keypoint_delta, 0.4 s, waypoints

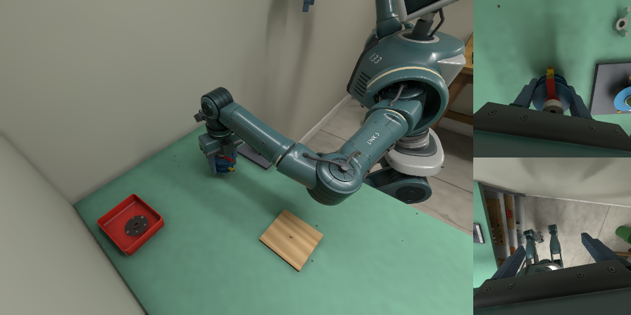R 265 185 1001, 0 100 0, 39 0 92, 110. L -56 482 464, 0 100 1, 86 0 52, 57. Base. Camera 521, -2 70 71, 100 3 0

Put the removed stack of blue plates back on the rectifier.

R500500500 L530412521493501494508501503 B500500500
